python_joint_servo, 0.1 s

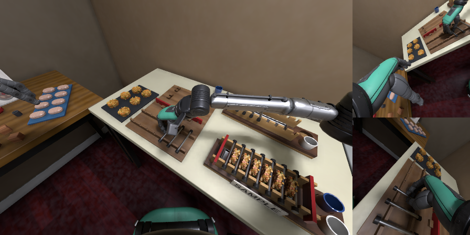R joints 88 41 -91 119 62 -55 30, 426 21 32, 0 -1 -100, 58 82 0, 4, tips 15 37 124, 24 56 126, 6 57 126, -10 40 63, -21 39 57. L joints 70 124 -48 126 125 -60 -20, 346 394 220, 0 -1 -100, -90 43 0, 96, tips 15 12 123, 21 -106 124, 4 -106 125, -13 -107 122, -28 -104 102. Torso joints 233. Base. Camera 144 -3 423, 67 -2 -74, -3 -100 0
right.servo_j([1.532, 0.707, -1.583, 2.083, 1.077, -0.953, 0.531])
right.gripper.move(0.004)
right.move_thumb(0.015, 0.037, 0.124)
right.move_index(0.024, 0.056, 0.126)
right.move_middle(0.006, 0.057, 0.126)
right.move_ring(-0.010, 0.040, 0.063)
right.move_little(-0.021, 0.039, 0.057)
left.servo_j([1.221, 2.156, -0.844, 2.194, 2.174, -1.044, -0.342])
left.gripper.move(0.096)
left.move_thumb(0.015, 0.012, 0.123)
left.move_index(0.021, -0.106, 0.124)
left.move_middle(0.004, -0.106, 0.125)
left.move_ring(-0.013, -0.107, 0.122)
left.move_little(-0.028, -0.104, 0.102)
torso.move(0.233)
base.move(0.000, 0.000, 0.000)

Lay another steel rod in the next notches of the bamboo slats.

right.servo_j([1.532, 0.708, -1.583, 2.083, 1.078, -0.953, 0.531])
right.gripper.move(0.000)
right.move_thumb(0.016, 0.044, 0.123)
right.move_index(0.023, 0.051, 0.124)
right.move_middle(0.006, 0.053, 0.125)
right.move_ring(-0.010, 0.040, 0.061)
right.move_little(-0.021, 0.039, 0.055)
